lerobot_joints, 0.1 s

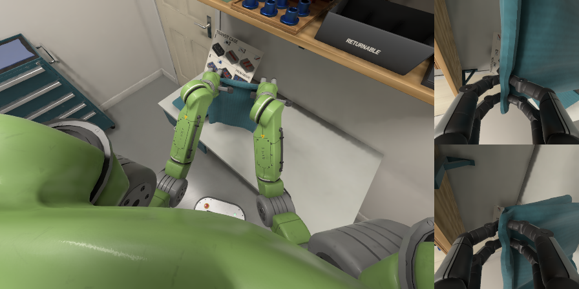R joints -27 -14 53 96 129 91 -7, 603 -47 389, 89 0 -46, -46 0 -89, 4, tips 17 -12 145, 18 7 142, -18 9 144, -18 -10 145. L joints -7 -30 68 93 16 -81 29, 604 158 390, 89 0 -45, -45 0 -89, 4, tips 19 8 143, 18 -11 145, -18 -12 146, -18 8 143. Torso joints 801. Base. Camera 92 16 827, 43 12 -90, 27 -96 0
{"right_j1.pos": -26.8, "right_j2.pos": -14.1, "right_j3.pos": 53.0, "right_j4.pos": 95.8, "right_j5.pos": 128.6, "right_j6.pos": 90.6, "right_j7.pos": -7.4, "right_grip.pos": 3, "right_thumb_x.pos": 17.4, "right_thumb_y.pos": -12.3, "right_thumb_z.pos": 145.1, "right_index_x.pos": 18.4, "right_index_y.pos": 7.3, "right_index_z.pos": 142.2, "right_middle_x.pos": -18.4, "right_middle_y.pos": 8.8, "right_middle_z.pos": 143.6, "right_ring_x.pos": -18.4, "right_ring_y.pos": -10.2, "right_ring_z.pos": 144.5, "left_j1.pos": -7.3, "left_j2.pos": -29.7, "left_j3.pos": 67.6, "left_j4.pos": 93.3, "left_j5.pos": 16.4, "left_j6.pos": -81.0, "left_j7.pos": 28.9, "left_grip.pos": 3, "left_thumb_x.pos": 19.4, "left_thumb_y.pos": 8.3, "left_thumb_z.pos": 143.0, "left_index_x.pos": 18.4, "left_index_y.pos": -11.4, "left_index_z.pos": 145.5, "left_middle_x.pos": -18.4, "left_middle_y.pos": -11.9, "left_middle_z.pos": 145.6, "left_ring_x.pos": -18.4, "left_ring_y.pos": 8.1, "left_ring_z.pos": 143.3, "t1.pos": 801.0, "forward.pos": 0.0, "left.pos": 0.0, "turn_left.pos": 0.0}

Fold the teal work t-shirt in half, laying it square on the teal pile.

{"right_j1.pos": -26.9, "right_j2.pos": -14.1, "right_j3.pos": 53.0, "right_j4.pos": 95.9, "right_j5.pos": 128.5, "right_j6.pos": 90.6, "right_j7.pos": -7.1, "right_grip.pos": 0, "right_thumb_x.pos": 18.7, "right_thumb_y.pos": 13.8, "right_thumb_z.pos": 130.0, "right_index_x.pos": 18.4, "right_index_y.pos": -24.2, "right_index_z.pos": 121.7, "right_middle_x.pos": -18.4, "right_middle_y.pos": -24.7, "right_middle_z.pos": 121.9, "right_ring_x.pos": -18.4, "right_ring_y.pos": 25.8, "right_ring_z.pos": 120.5, "left_j1.pos": -7.2, "left_j2.pos": -29.8, "left_j3.pos": 67.6, "left_j4.pos": 93.4, "left_j5.pos": 16.5, "left_j6.pos": -81.0, "left_j7.pos": 28.7, "left_grip.pos": 0, "left_thumb_x.pos": 18.4, "left_thumb_y.pos": -13.2, "left_thumb_z.pos": 130.6, "left_index_x.pos": 18.4, "left_index_y.pos": 25.2, "left_index_z.pos": 121.0, "left_middle_x.pos": -18.4, "left_middle_y.pos": 25.9, "left_middle_z.pos": 120.9, "left_ring_x.pos": -18.4, "left_ring_y.pos": -24.9, "left_ring_z.pos": 122.2, "t1.pos": 801.1, "forward.pos": 15.3, "left.pos": 56.3, "turn_left.pos": -2.4}
